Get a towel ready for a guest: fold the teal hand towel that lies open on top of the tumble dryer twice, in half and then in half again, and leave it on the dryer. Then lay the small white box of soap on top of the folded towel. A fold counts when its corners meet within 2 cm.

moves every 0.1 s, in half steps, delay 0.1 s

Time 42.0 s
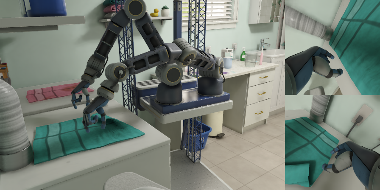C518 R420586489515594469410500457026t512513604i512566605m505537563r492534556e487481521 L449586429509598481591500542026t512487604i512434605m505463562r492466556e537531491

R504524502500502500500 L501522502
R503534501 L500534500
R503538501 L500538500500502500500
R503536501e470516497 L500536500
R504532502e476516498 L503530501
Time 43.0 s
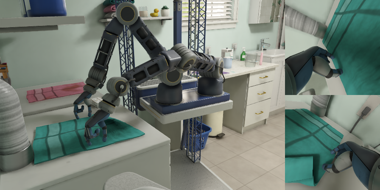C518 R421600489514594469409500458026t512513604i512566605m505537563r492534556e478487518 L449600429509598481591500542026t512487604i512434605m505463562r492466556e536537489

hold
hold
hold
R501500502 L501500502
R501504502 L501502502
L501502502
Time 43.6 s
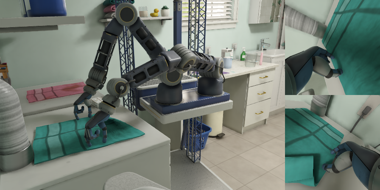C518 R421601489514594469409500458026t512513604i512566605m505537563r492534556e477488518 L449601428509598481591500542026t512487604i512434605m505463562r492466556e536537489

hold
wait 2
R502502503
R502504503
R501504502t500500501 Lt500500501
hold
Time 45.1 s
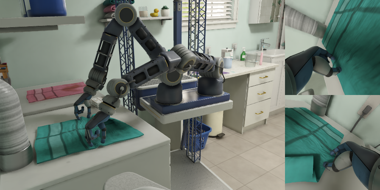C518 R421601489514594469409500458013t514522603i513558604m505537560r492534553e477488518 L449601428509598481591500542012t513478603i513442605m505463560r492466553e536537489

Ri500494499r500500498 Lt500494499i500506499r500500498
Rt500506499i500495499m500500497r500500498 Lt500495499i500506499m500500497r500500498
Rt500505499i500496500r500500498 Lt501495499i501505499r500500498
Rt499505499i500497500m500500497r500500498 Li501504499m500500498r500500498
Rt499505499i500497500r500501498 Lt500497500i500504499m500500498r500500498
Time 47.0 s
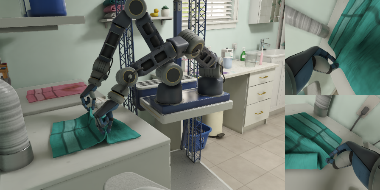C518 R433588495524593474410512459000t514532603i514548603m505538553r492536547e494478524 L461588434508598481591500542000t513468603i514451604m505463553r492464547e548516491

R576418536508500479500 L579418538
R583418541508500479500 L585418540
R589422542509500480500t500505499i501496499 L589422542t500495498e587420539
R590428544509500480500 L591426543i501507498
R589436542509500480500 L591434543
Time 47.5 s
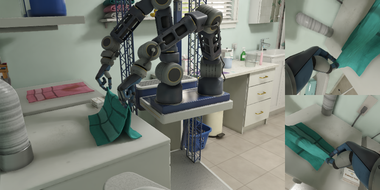C518 R456567505540590481413530461000t514532603i514548604m505538553r492536547e524471534 L484567444508598481591501542000t513467603i514451604m505463553r492464547e570493502

R584442543507500481500i500495499 L586442542
R578450540507500484500t500505498e587508520 L578448537t500494498
R570456535507498484500t500506498e574512511 L569454533
R557464529506498487500i501495498e560512510 L559464528
R543472521504500491500t500507498 L544472522
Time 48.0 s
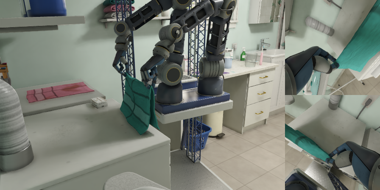C518 R476554514552584487419545463000t513532603i514547604m505538553r492536547e546474540 L504554454508598481591500542000t513468603i514452604m505463553r492464547e587481516

R527482514501500495500 L527480514
R511492507 L513490506
L504498502
hold
hold
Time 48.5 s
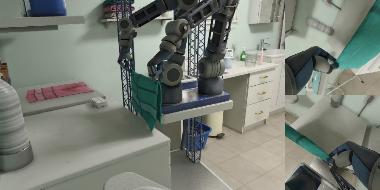C518 R479552516554583487420547463000t513532603i514547604m505538553r492536547e550474541 L508552455508598481591500542000t513468603i514452604m505463553r492464547e590480519

hold
hold
L498498501
hold
hold
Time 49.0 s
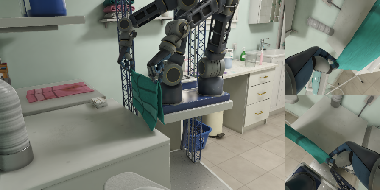C518 R479552516554583487420547463000t513532603i514547604m505538553r492536547e550474541 L508552455508598481591500542000t513468603i514452604m505463553r492464547e590480519

hold
hold
hold
hold
hold
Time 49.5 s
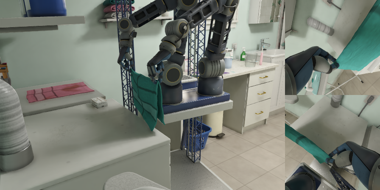C518 R479552516554583487420547463000t513532603i514547604m505538553r492536547e550474541 L508552455508598481591500542000t513468603i514452604m505463553r492464547e590480519

hold
hold
hold
hold
hold
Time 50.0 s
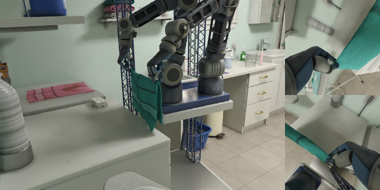C518 R479552516554583487420547463000t513532603i514547604m505538553r492536547e550474541 L508552455508598481591500542000t513468603i514452604m505463553r492464547e590480519

hold
hold
hold
hold
hold
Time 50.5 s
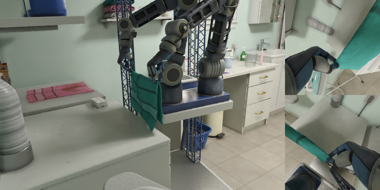C518 R479552516554583487420547463000t513532603i514547604m505538553r492536547e550474541 L508552455508598481591500542000t513468603i514452604m505463553r492464547e590480519

hold
hold
hold
hold
hold
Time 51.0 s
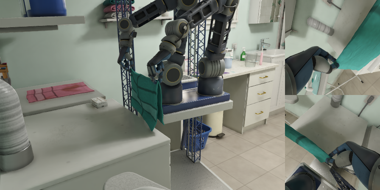C518 R479552516554583487420547463000t513532603i514547604m505538553r492536547e550474541 L508552455508598481591500542000t513468603i514452604m505463553r492464547e590480519

hold
hold
hold
hold
hold
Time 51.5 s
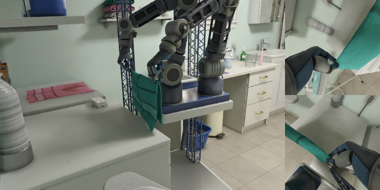C518 R479552516554583487420547463000t513532603i514547604m505538553r492536547e550474541 L508552455508598481591500542000t513468603i514452604m505463553r492464547e590480519

hold
hold
hold
hold
hold
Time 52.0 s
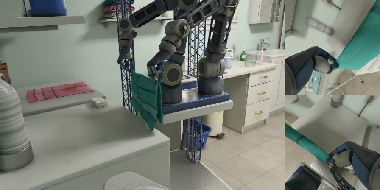C518 R479552516554583487420547463000t513532603i514547604m505538553r492536547e550474541 L508552455508598481591500542000t513468603i514452604m505463553r492464547e590480519

hold
hold
hold
hold
hold
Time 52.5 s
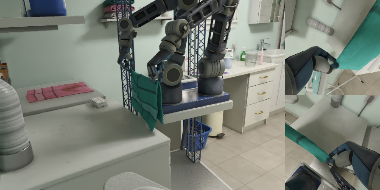C518 R479552516554583487420547463000t513532603i514547604m505538553r492536547e550474541 L508552455508598481591500542000t513468603i514452604m505463553r492464547e590480519

R486518497 L487518498
R473534490 L473534490
R459538483499500503500 L457538484498500504500
R447530478499500505500 L447530478495500510500
R435522474497500507500 L437522473493500516500
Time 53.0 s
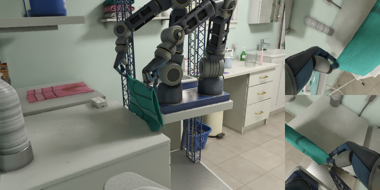C518 R471559512553584487419545463000t513532603i514548604m505538553r492536547e538472539 L499559451505598479591504542000t513468603i514452604m505463553r492464547e583483513

R426516470495500508500 L430516470493500519500
R422518468495500510500 L425518468491500520500
R421526466495500510500i501494498 L424524467489500521500
R425538468496500509500 L428538469489500521500
R431550471496500509500 L431550471489500521500
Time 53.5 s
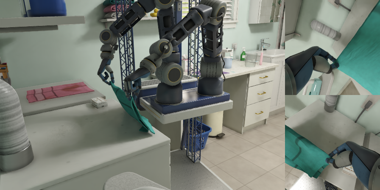C518 R451566503546587484416538461000t514533603i514548604m505538553r492536547e517472531 L479566442488595472589523540000t513467603i514451605m505463553r492464547e567491506

R438560474495502510500 L439560476491500520500
R444566478495502510500 L447566478493500519500
R452570482496500509500 L454568479491500517500
R457568484497500507500e423526486 L460568480490500515500
R460562484497500507500e429528494 L462564483494498513500
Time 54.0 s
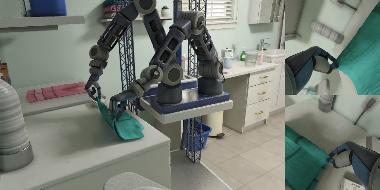C518 R436584496540590481413530460000t514533603i514548604m505538553r492536547e495477523 L464584435473590465584540538000t513467603i514451605m505463553r492464547e546503505

R463554485497500507500 L463556485496498512500
R466546486 L466546486495500508500
R467536487498500504500 L468538486496500505500
R472524489 L472526489498500504500
R479514492i501494498 L479516492
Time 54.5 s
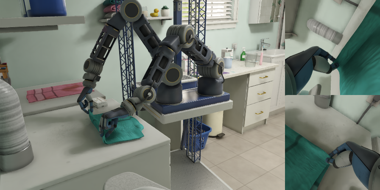C518 R426596492537591479412526460000t514533603i514548604m505538553r492536547e481484521 L455596431467586462581547537000t513466603i514451605m505463553r492464547e536516501

R487506494t500500499i500499499m500500502r500499502 L488506496t500501500i500502499m500500502r500501502
R495500499t499490501i499508501m500500504r500499504 L495498499t500511502i499493500m500501506r500501504
R496494500t499483501i499514501m500498507r500497506 L495494499t500518502i499487500m500501508r500500506
R493492500t499484501i499514501m500499507r500498506 L495494499t500518502i499486501r500500506
R492492498r500499505 L493494500m500500504r500501504
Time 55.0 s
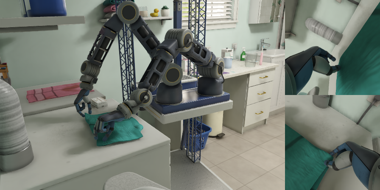C518 R424597491536591479412526460017t513519604i513560605m505536560r492533553e479486520 L452597430467586462580547537017t513481605i513439605m506464560r492465553e535518500

R492494498t500496500i500503500m500500503 L492494498t500505500i500497500r500501503
R492494498r500501501 L491492496
R491490496t500499500i500501500 L491488496t500502500i500499500
R492474498499500503500 L490472499502500496500i500499500
R495458499t500498500i500502500 L491454501504502491500i500498500
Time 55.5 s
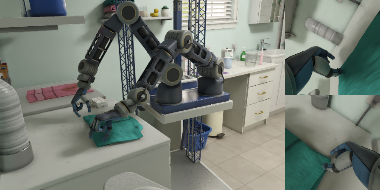C518 R421594490536591479412525460023t512515604i513564605m505536562r492534555e480485519 L450594429468587463581546537024t512487605i513436605m506464562r492466556e535519499

R497452495499494505500 L498448508504508488500
R501456490500488507500 L503456517504516488500
R504462488500482507500t500498500i500502500 L507462519503520489500t500502500i500498500
R510472485500476507500t500498500 L512470523500524488500
R513480483501470509500 L516480530498528489500
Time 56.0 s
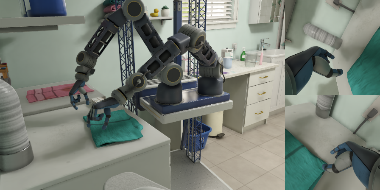C518 R421584487533593483417520449027t512512604i513567605m505536562r492534555e486482520 L451584432474591469590535526027t512488605i513433605m506464562r492466556e551517489

R516484481502468508500 L518484534499530491500
R521486476503460510500t500498500i500502500 L519486542499538491500t500502500i500498500e574550444
R527488467503448512500 L526488554497550488500
R531492463500440516500t500497500i500503500 L533490562496558486500t500503500i500497500
R535496460500434516500 L535492565493560488500
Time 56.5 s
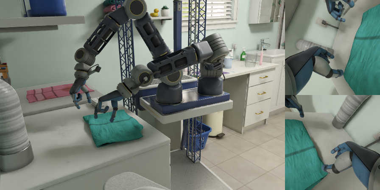C518 R427581479526596498443514419030t512510604i513569605m505536562r492534555e487481519 L457581444474594477596524488031t512490605i513431605m506464562r492466556e570530475

R537500461498434515500t501497500i500503500 L534498568491562489500t501503500i500497500
R537504461496436516500 L534504568490562487500
R534510463495438515500t500497500i500503500 L535510565488560488500t500503500i500497500
R533514466494440513500 L533514562488558491500
R531516470493444511500t500497500i500502500 L531516556489554493500t500503500i500498500
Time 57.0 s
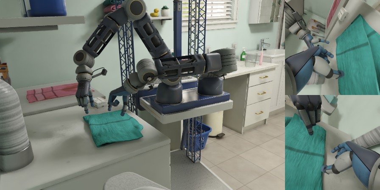C518 R436583468510599506498506400036t513506604i513573605m505536562r492534555e485483518 L467583461472594483577511437036t513494605i513427605m506464562r492466556e576540471

R527514472492450510500 L528516553490548495500t500502500
R525514476491456508500t500498500i500502500 L523514547490542495500i500499500e498518497
R521512480492462507500 L522514540491538496500i500499500e498518497
R517512485494468506500t500499500 L518512534492530498500t500501500i500499500e501514497
R513508487495476503500 L514508527495522499500i500499500
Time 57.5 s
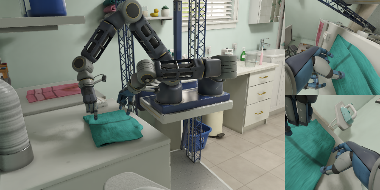C518 R442587461501600502536501407040t513504604i513575605m505536562r492534555e480486516 L473588472470594485548502412039t513496605i512425605m506464562r492466556e576545470

R508504493497486502500 L509504518496516500500
L503500510
L502498503
hold
hold
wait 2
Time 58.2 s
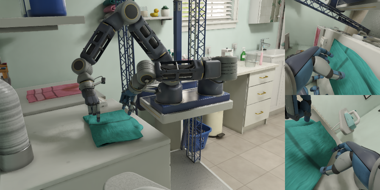C518 R443588460500600500542500409040t513503604i513575605m505536563r492534555e479487515 L474588474468594486542500409040t513497605i512425605m506464562r492466556e576545470

R502496503
hold
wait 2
R509500515501500497500t500504500i500496500 L503498489503484493500i500502500
R518500529501502495500t500508500i500492500m500500498r500500498 L504500476505466490500t500495500i500506500m500500499r500500498
R523500542504504491500t500502500i500498500m500501500r500499500 L506500464508452486500t500497500i500504500m500500501r500501500
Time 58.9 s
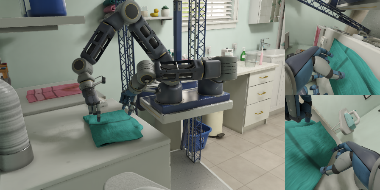C518 R444588462502600501542500409037t513505604i513573605m505536562r492534555e480486516 L474588472473595485549500413039t513497605i512426605m506464562r492466556e577543470

R527502549505504490500t500506500i500494500m500500499r500500499 L506502456512444486500t500497500i500504500
R530502554504504488500t500501500i500498500m500500501r500500501 L509502450515438486500t500498500i500503500r500500501
R532502558504504488500t500505500i500493500m500500499r500500499 L511502444517432485500t500497500i500505500e507470508
R533504562506506487500t500501500i500499500m500500501r500500501 L511502442521430488500i500504500
R536504563505506485500t500505500i500494500m500500499r500500499 L510502440523428491500t500492500i500505500
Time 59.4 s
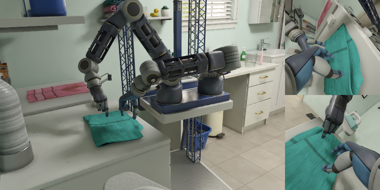C518 R452589476512599505538500407027t513511604i513565605m505537562r492534554e483483521 L477590459494599489588500453031t512492605i513433605m505464563r492466556e579535472

R535504561505504485500i500497500m500500501r500500501 L511502442524428493500t500498500m500500499
R533502559506504487500t500503500i500497500 L511502444523430495500t501494499i501508499m500500498r500500498
R530502557504504488500t501507499i501493499m500500499r500500499 L513502448521436499500t500496500i500503500m499500500r499500500
R528502551504504488500t500501500i500498500m500500501r500500501 L512502451517442501500t500496500m500500501r500500501
R523502542504504491500t500505499i500494499m500500499r500500499 L510502459515450502500t500499500i500501500m500500501r500500501
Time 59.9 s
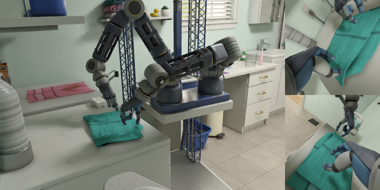C518 R461590491524597508534500406018t513518604i513559605m505536562r492534555e485482525 L481591444499600508599500514020t513485605i513440605m505464562r491466555e579527475

R518502534502502492500t499500500i499502500m500500501r500500501 L507500470512462504500t500494499i500507499m500500499r500500499
R512500523501502495500 L506498482507474503500t500498500i500503500m500499500r500500499
R507500515t500499501 L504500491504486502500i500498500r500501500
L501500497503494501500m500500501r500500501
hold
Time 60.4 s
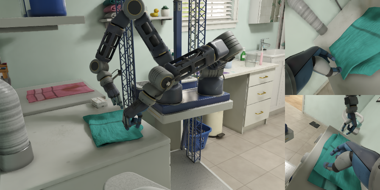C518 R465591497529595510532500405018t512518604i512560605m505536562r492534555e486481527 L482591438493598516592500540017t513482604i513441605m505463562r491467555e579525476

hold
hold
R501504502 L500504504
R501512502 L500512504
R501518502 L500518504e503514493
R501520502 L500522504
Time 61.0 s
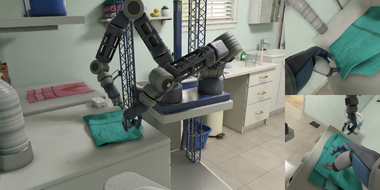C518 R465593497529595510532500405018t513518605i512560605m505536563r492534556e484482527 L482593438493598516592500540018t513482605i513440605m505464563r491466556e579527475

R499520503 L500522504
R499518503 L499520503
R502516503 L499518503
R502516503 L501516502
R499512503 L501512502
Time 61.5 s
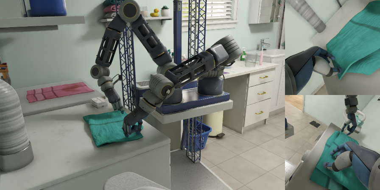C518 R465598498529595510532500405018t513518605i512560605m505536563r492534556e479485526 L482599438493598516592500540018t513482605i513440605m505464563r491466556e579529474

R498508501 L501508502
hold
R501500502
Ri500501501
hold
R501500502t499502499i501500500 Lt500499500
R501502502t500507499i501495499m500500499r500500499 L498502501t500494499i500503500m500500499r500500499
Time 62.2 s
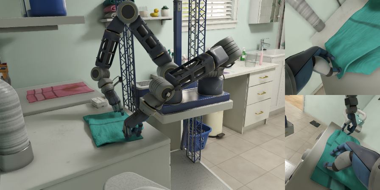C518 R465600497529595510532500405018t513518605i513560606m505536562r492534556e478486526 L482601438493598516592500540018t513482605i513440605m505464563r491466556e578530474

R502502499t500511498i501491498m500500497r500500498 Lt500490498i500508499m500500497r500500497
R503502498t501511498i501490498r500500497 L496502500t501489498i501509498
R502502496t500508498m500500497 L496502500t500491498i501508498m500500497r500500498
R502500496t500506499i500494499m500500497r500500498 L494500501i501506499m500500497r500500498
R502500496i500495499r500500498 L495500499r500500498
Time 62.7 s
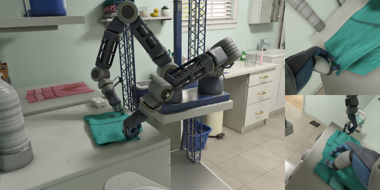C518 R466600496529595510532500405004t514528603i514552604m505536559r492534553e478486526 L481601438493598516592500540004t514472603i514448603m505464559r491466553e577531474

R502500496t500504499m500500497r500500498 L495500499t500495499m500500497r500500498
R502500496t500505499i500495499r500500498 L496500500i500503499r500500498
Rm500500497r500500498 L496500500t500495499m500500497r500500498
R502500499t500505499r500501498 L497502502t500495499i500503500r500499498
Ri501495499m500501498r500501498 Li500503500r500499498
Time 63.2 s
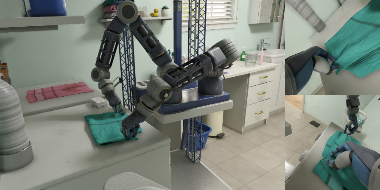C518 R466600495529595510532500405000t513530603i513550604m506536555r492534549e478486525 L479601437493598516592500540000t514470603i514451603m505464555r491466550e576531474

Rt501505499 Lm500499499r500499498
Rm500501499r500501499 Lt499495499i500504499m500499499
Rt501506499i501494499r500501499 Lr500499499
hold
Rt500507498i500494498r500501499 Lt500495499i501504499
Ri500493498 Li501505499
L499500503
R500492504i501493498 L499492503t500494498
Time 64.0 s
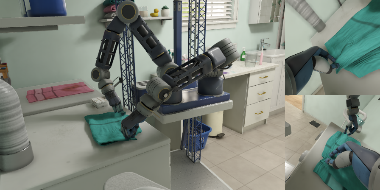C518 R466600495529595510532500405000t513531603i513549605m506538553r492536547e478486525 L479601437493598516592500540000t514468603i514452604m505463553r491464547e576531474

R499482503 L502480503
R497472502t500507498 L502468503i501505498
R497466502 L502462503
R499466503 L502464503
R499472503i501493498 L504472502
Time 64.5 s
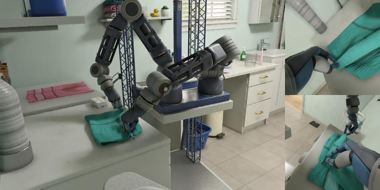C518 R466593495529595510532500405000t513533603i513548605m506538553r492536547e484482526 L479594437493598516592500540000t514468603i514452604m505463553r491464547e577528475

R499484503 L501482502
R501494502 L501490502
R501498502t500506498
L501498502
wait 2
R495486503500498500500 L500490504500498500500
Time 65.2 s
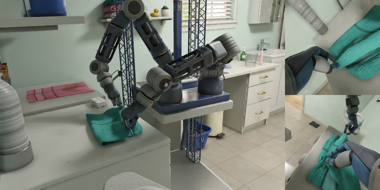C518 R465591495529595510532500405000t513533603i513548605m506538553r492536547e485482526 L480592437493598516592500540000t514468603i514452604m505463553r491464547e577527475

R489472504500496500500 L500478507500496500500
R485460507500494500500 L499468510500494500500
R483454506500492500500 L497464511500494500500
R481448507500492500500 L498460513500492500500
R480446510500490500500 L499458514498490501500
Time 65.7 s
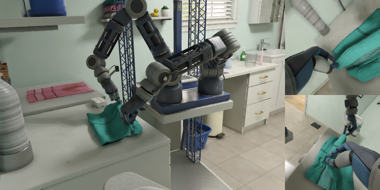C518 R462583495529595511536500407000t513533603i513548605m506538553r492536547e490479526 L479585439492598516590500544000t514468603i514452604m505463553r491464547e577520478

R489464516500490500500 L507470519498490501500
R503490524499492498500i501492497 L514488524500490500500
R517518525499494498500 L521508523
R524540521 L521526520e517494501
R524550516 L520534514e514504496
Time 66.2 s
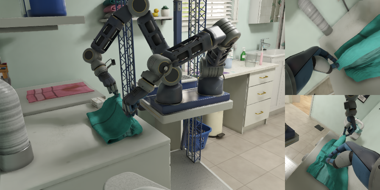C518 R462580500528595513543500410000t513533603i513548605m506538553r492536547e490479527 L482582444491598515586500551000t514468603i514452604m505463553r491464547e580513482

R518552515 L519532512e511502498
R514546512 L516528511e508502498
R511540510 L515526510e505502497
R507532508 L510522505e503504498
R505524504 L509514504e503504498
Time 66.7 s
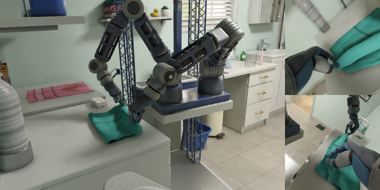C518 R466592502528595513543500410000t513533603i513548605m506538553r492536547e483483527 L487591446491598515586500550000t514468603i514452604m505463553r491464547e582513482

R502512503 L507508503e502502499
hold
hold
hold
R482476494 L485478495498500504500
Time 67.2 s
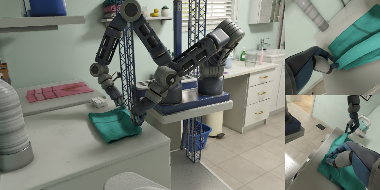C518 R467595502528595513543500410000t513533603i513549605m506538553r492536547e482483527 L487593446491598515586500550000t514468603i514452604m505463553r491464547e582513482

R465452484 L471458487495500508500
R449434477 L459444483494500509500
R442424474 L454436481493500511500
R436418471 L449430477491500512500
R432414469 L448428475492500514500
